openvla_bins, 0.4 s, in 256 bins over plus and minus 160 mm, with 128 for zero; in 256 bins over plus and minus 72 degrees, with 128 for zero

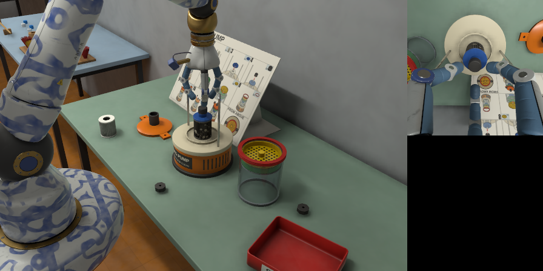R -2 -106 1026, 0 85 53, -11 -53 84, 42, tips 0 -29 146, 25 14 147, -25 14 146. Base. Camera 665, 0 -85 -53

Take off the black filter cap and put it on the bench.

128 145 138 128 128 128 57 128 132 128 123 126 128 132 125 128 128 128 128
